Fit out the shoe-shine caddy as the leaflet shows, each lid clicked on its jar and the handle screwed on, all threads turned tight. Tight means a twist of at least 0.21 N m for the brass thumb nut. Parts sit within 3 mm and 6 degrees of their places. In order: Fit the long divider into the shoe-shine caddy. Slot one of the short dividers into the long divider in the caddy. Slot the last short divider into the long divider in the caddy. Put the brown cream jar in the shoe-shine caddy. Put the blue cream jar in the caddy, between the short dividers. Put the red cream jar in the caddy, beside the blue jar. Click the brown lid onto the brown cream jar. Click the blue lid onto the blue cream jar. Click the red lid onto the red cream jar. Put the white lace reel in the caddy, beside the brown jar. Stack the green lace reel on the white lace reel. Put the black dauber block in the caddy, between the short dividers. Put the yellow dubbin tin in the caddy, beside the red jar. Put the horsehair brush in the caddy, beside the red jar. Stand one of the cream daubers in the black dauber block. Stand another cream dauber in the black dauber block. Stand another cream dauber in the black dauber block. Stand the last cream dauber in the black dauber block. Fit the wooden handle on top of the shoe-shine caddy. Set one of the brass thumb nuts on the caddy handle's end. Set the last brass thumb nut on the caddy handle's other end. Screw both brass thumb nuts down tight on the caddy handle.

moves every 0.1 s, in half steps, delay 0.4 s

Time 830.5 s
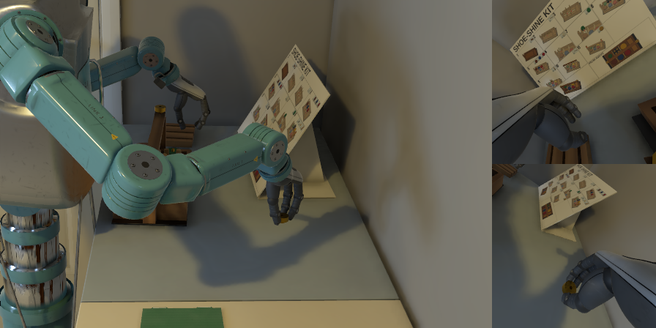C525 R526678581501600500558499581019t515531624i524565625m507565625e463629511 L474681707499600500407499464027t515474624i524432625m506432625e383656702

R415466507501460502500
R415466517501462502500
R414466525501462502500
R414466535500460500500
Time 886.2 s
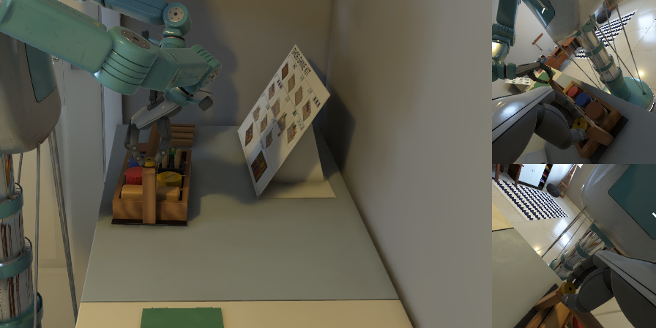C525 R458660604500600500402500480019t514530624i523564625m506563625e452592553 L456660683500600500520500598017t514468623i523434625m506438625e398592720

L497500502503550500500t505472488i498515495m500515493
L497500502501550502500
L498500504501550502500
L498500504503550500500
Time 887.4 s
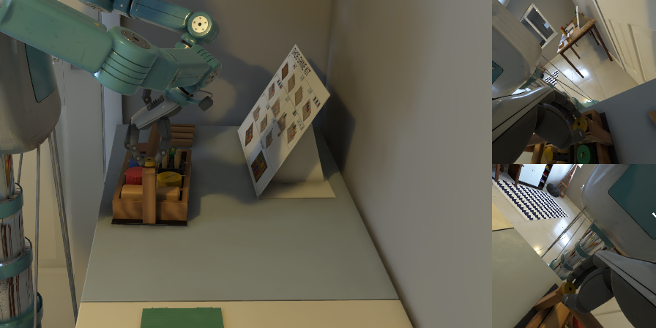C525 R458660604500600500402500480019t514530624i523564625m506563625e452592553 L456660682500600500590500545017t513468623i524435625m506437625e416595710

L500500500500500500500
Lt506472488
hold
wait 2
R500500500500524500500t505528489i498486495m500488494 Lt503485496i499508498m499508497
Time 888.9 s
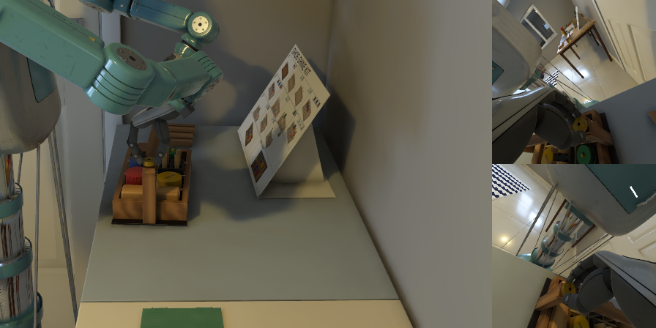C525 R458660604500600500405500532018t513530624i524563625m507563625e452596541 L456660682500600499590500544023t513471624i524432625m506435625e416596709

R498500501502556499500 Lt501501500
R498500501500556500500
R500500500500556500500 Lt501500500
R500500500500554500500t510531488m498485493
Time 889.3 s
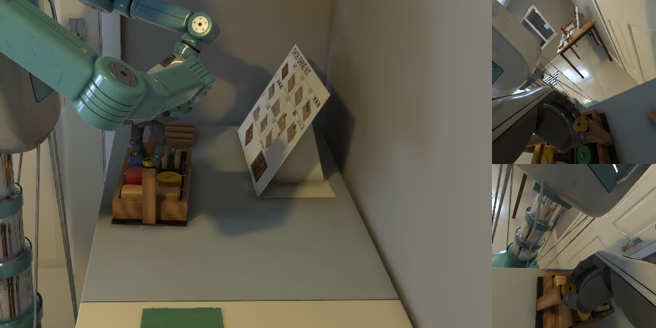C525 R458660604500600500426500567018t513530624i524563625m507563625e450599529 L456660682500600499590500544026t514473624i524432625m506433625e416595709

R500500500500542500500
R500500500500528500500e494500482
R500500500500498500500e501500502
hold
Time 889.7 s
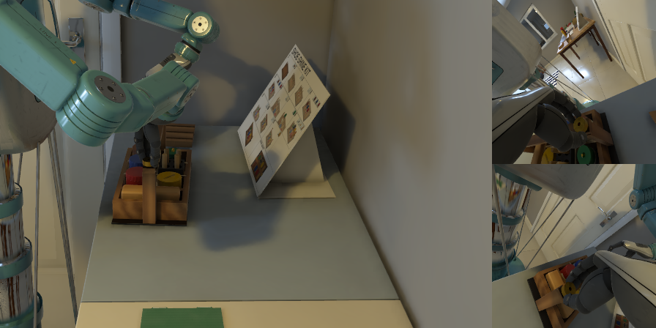C525 R458660604500600500459500591017t511530624i524563625m507563625e446602519 L456660682500600499590500544027t515474624i524432625m506432625e416595709

Rt512530487
hold
hold
R498500501500516500500
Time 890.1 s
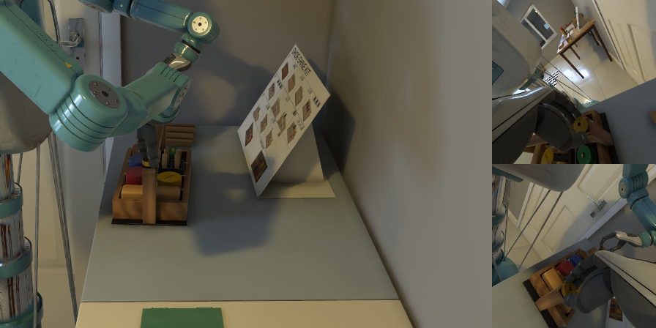C525 R458660604500600500469500595017t512530624i524563625m505563625e445602516 L456660682500600499590500544027t515474624i524432625m506432625e416596709

R498500501500530500500
R497500500502536499500
R498500501502536499500
R498500501500538500500
R500500500500538500500t514531487i497485494
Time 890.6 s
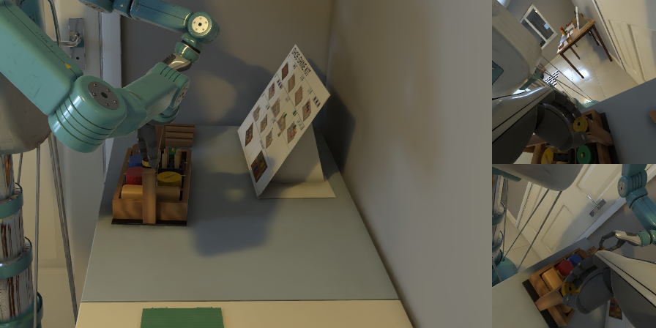C525 R458660604500600499475501597017t512530624i524563625m505563625e444603516 L456660682500600499590500544027t515474624i524432625m506432625e416595709

R497500500500538500500
R497500500500536500500
R498500501500522500500
R498500501500510500500t516531487i497484494
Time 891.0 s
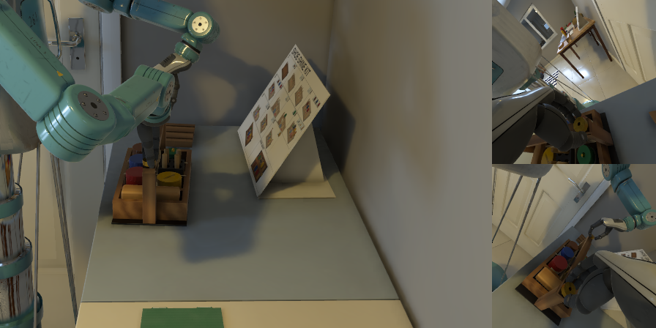C525 R458660604500600500500500600017t510530623i524562625m505562624e440605512 L456660682500600499590500544027t515474624i524432625m506432625e416596709

hold
Rt508530487
Rt506523492i497488496m501489495
Rt502508498i499496499m501496499
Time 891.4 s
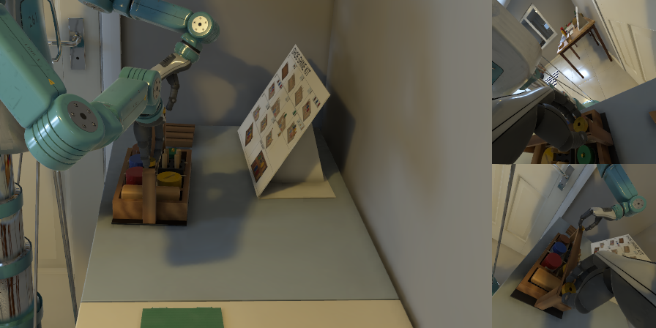C525 R457660604500600500519500598017t516530624i524562625m504562624e436609511 L456660682500600499590500544027t515474624i524432625m506432625e416596709

Rt500499500i500501500m500501500
Rt500499500i500501500
Rt500499500i500502500m499502500
Rt501499500i500502500m500502500
Rt501498500i500503500m500503500
hold
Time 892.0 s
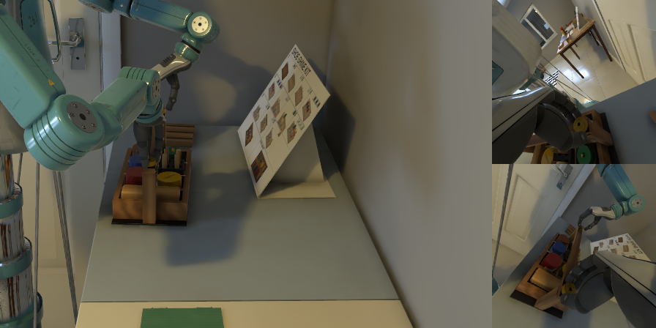C525 R457660604500600500520500598020t516528624i525563625m504564625e436609511 L456660682500600499590500544027t515474624i524432625m506432625e416596709

Rt500498500m500501500
Rt499499500i499501500m501500500
Rm502501500
Rt498500500
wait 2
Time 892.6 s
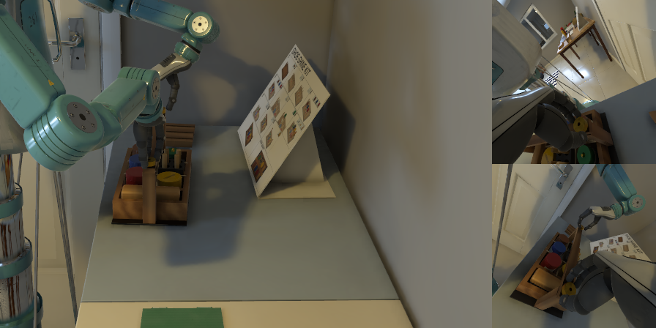C525 R457660604500600500520500598026t517525624i525567625m504567625e436609511 L456660682500600499590500544027t515474624i524432625m506432625e416596709

hold
hold
R499500498
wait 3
L498502501
L497502502501494502500
L497502502501464502500
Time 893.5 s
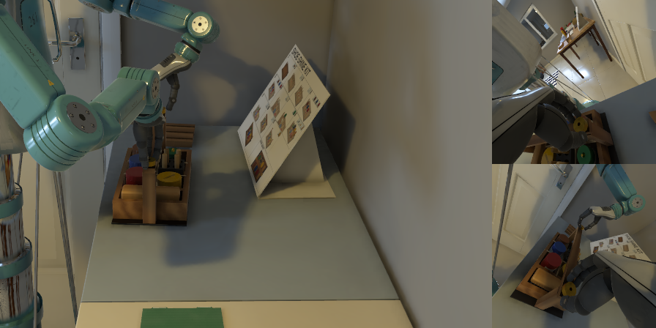C525 R457660604500600500520500598027t515525624i524567625m506568625e436609511 L456660682500600499590500544027t515474624i524432625m506432625e416596709

L498500501500430500500
L498500501500412500500
R500500500 L500500500500410500500
L500500500500410500500
L500500500499410498500
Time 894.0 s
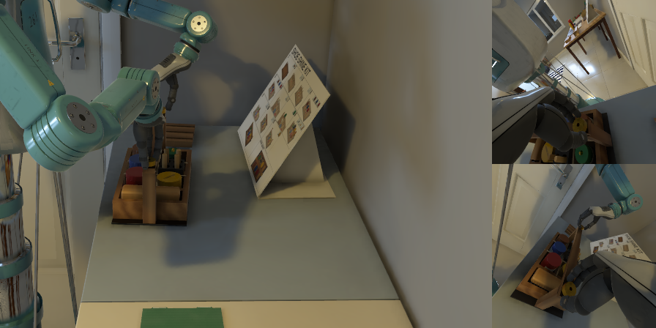C525 R457660604500600500520500598027t515525624i524567625m506568625e436609511 L456660682500600500580500560027t515474624i524432625m506432625e414596710

L500500500499410498500
L500500500499410498500e434460535
L500500500500410500500
L500500500500416500500t500498500i500503500m500503500
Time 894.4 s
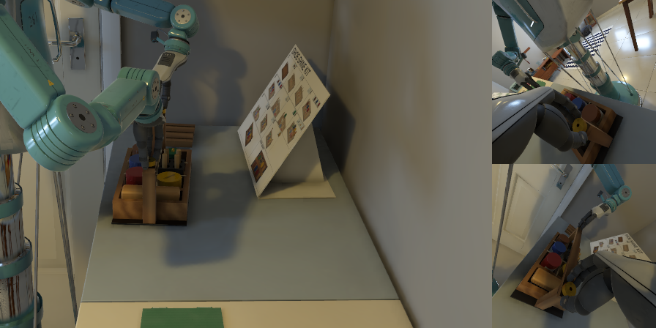C525 R457660604500600500520500598027t515525624i524567625m506568625e436609511 L456660682499600501526500596027t515474624i524432625m506432625e402595717

L499498498499442498500t500496500i500505500m500505500
L499498498498472497500i500505500m500505500
L500500500499494498500t500501500i500505500m500505500
L500500500500508500500t501497499i499502499m500501499
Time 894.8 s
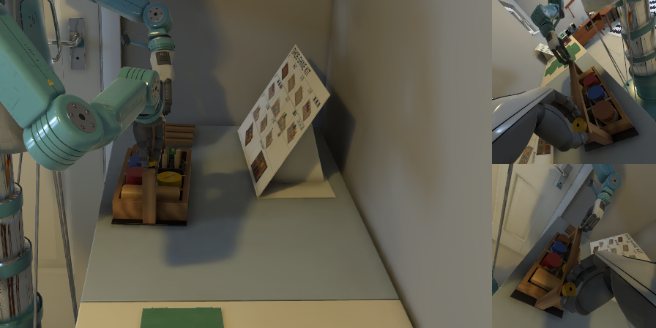C525 R457660604500600500520500598027t515525624i524567625m506568625e436609511 L456660682499600501462499592027t515474624i524432625m506432625e388587724

L500500500500518500500t502488497i499505498m500504498
L500500500500520500500t503480494i498508497m500507496
L500500500500514500500t502479494i498510497m500509496
hold
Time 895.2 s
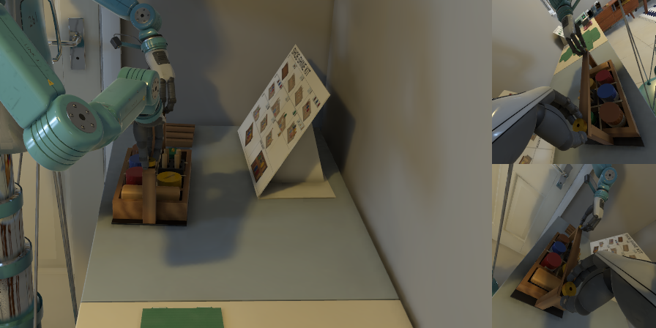C525 R457660604500600500520500598027t515525624i524567625m506568625e436609511 L456660682500600500445500584022t514474624i525437626m506437626e384583726

Lm499508497
L499500498i499511497
L499500498500504500500t502477492i498513496m499510496
L499500498500522500500t503471489i498515495m500512495
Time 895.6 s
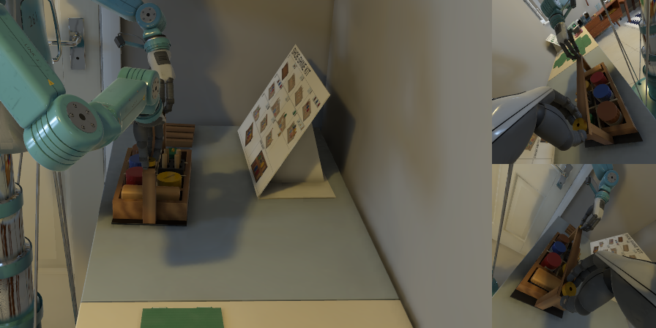C525 R457660604500600500520500598027t515525624i524567625m506568625e436609511 L456660682500600500455500589019t515471624i524437625m507438624e385585725

L499500498500542500500t503470488i497516494m500513494
L499500498500552500500t503469488i497517494m500514494
L499500498500554500500m499514494
L499500498500552500500
L500500500500552500500
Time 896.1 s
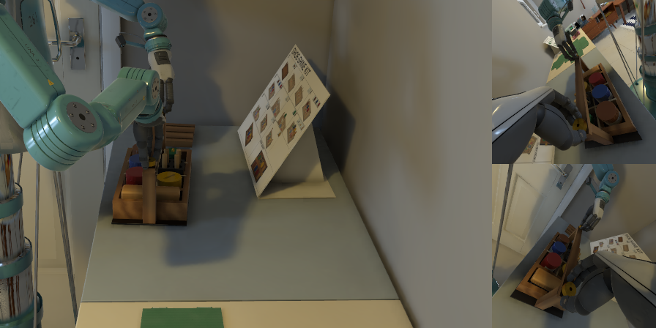C525 R457660604500600500520500598027t515525624i524567625m506568625e436609511 L456660682500600500461500592018t515471624i524437625m506438625e386586725

L500500500501552502500
L500500500501552502500
L500500500500552500500
L500500500500554500500
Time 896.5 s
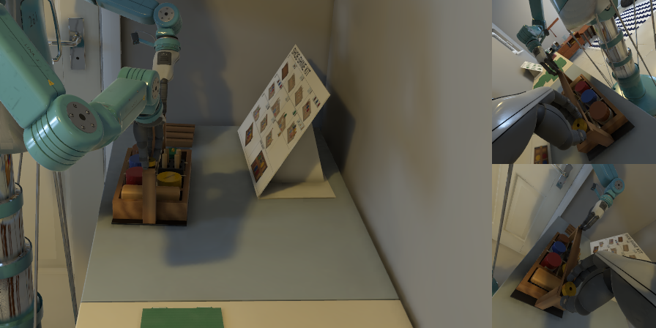C525 R457660604500600500520500598027t515525624i524567625m506568625e436609511 L456660682500600499499501600018t514471624i523437625m506439625e393591721

L500500500500554500500
L500500500502552499500
L498500501502552499500
L498500501500552500500
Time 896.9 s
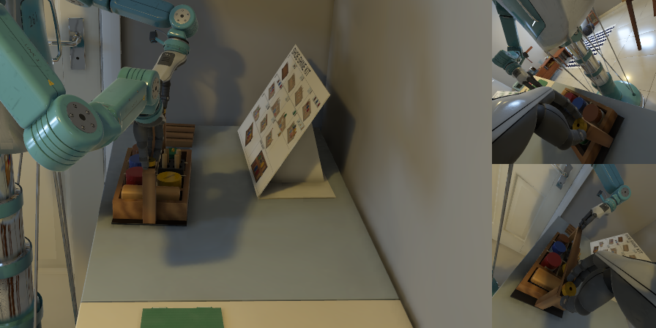C525 R457660604500600500520500598027t515525624i524567625m506568625e436609511 L456660682500600499537501593018t515471624i523437625m506439625e402595717

L498500501501552502500
L498500501501550502500t500469487m500512494
L500500503500532500500
Lt498469487m500511495
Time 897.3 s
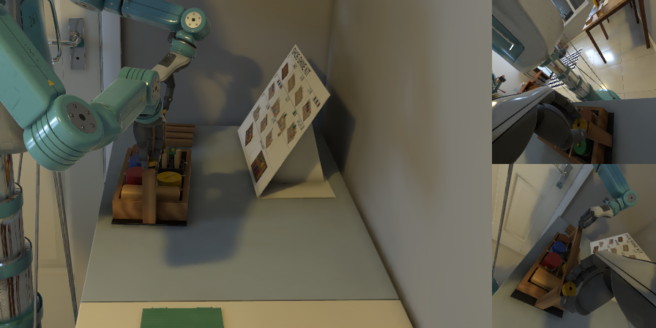C525 R457660604500600500520500598027t515525624i524567625m506568625e436609511 L456660682500600500570500572018t516470624i523437626m506439625e410596712

L498500501500496500500
Lt497470487i499519493
hold
hold
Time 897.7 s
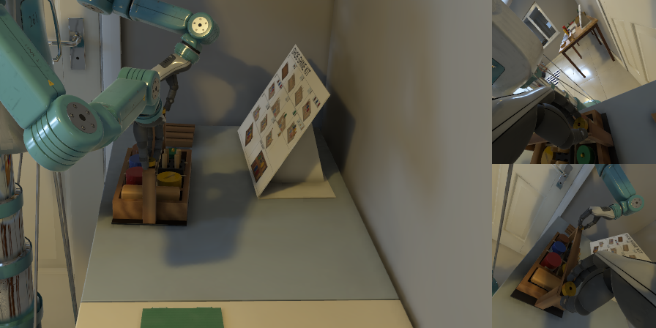C525 R457660604500600500520500598027t515525624i524567625m506568625e436609511 L456660682500600499589501545017t518470624i523436626m506440625e415596709

Lt496470488i496518494
L498500501500504500500
L498500501502520499500e511488502
L497500502503532498500
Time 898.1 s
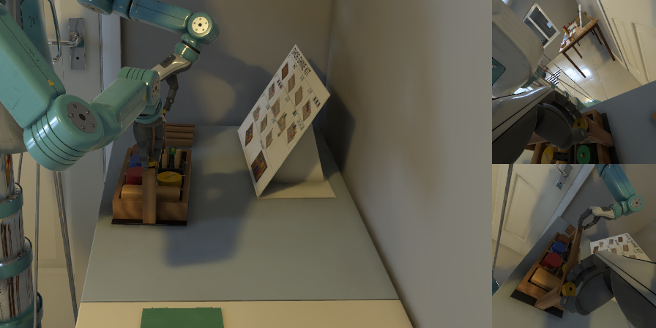C525 R457660604500600500520500598027t515525624i524567625m506568625e436609511 L456660682499600499588501547017t517470624i525436626m505440625e415596709

L497500502503538500500e520482500
L498500504501538502500e522480499
L498500504500538500500e522480499
L498500504502534499500
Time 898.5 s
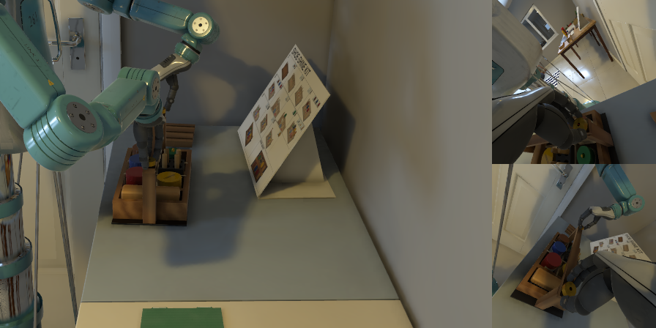C525 R457660604500600500520500598027t515525624i524567625m506568625e436609511 L456660682500600499591501542017t516470624i525436626m505440625e416595709

L496500505502522499500e510488500
Lt495470487i497519492m501510495
hold
hold
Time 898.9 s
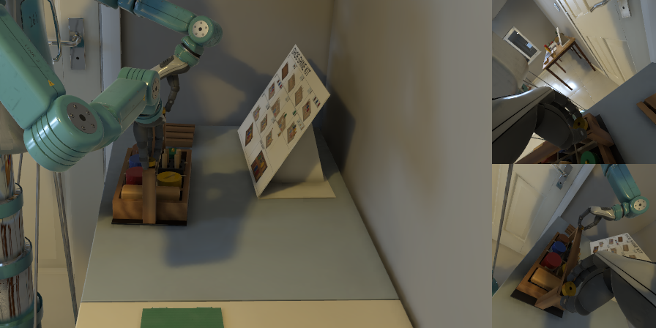C525 R457660604500600500520500598027t515525624i524568625m506568625e436609511 L456660682500600500599500516017t517470624i525436626m505440625e421592708

L498500501500500500500
Lt493470487i495517494
hold
hold
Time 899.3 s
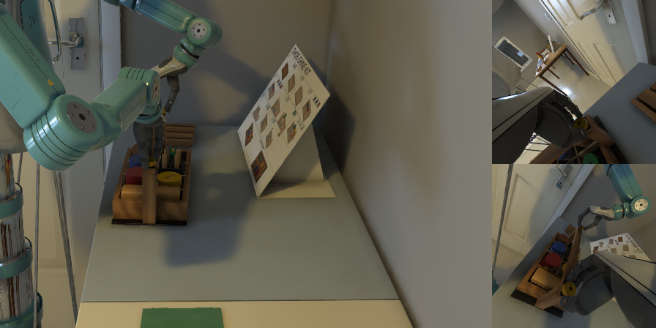C525 R457660604500600500520500598027t515525624i524568625m506568625e436609511 L456660681500600500600500507016t517470624i526436625m505441625e422590708

L500500500500500500500
Lt493470487i496519493m501509496
hold
hold
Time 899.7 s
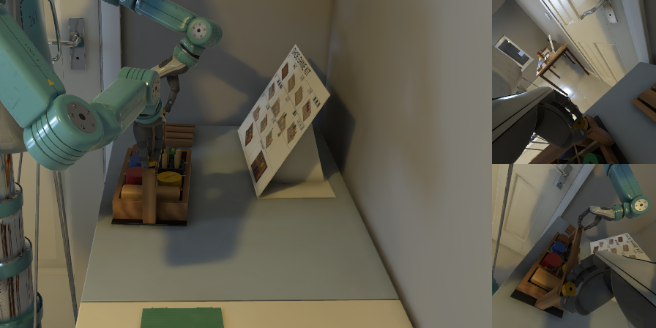C525 R457660604500600500520500598027t515525624i524568625m506568625e436609511 L456660681500600499600500508017t517470624i525436626m505441625e422590708

L497500502503498500500t494475490i497517494m501508496
R500496500 L496500505503494500500t497489497i499507498m501503499
R500478500 L496500505503490500500t500501500i500499500m500499500
R500458497500502500500 L498496504503488500500t500501500
R500452487500510500500 L499478506502492499500t500501500i500498500m500498500
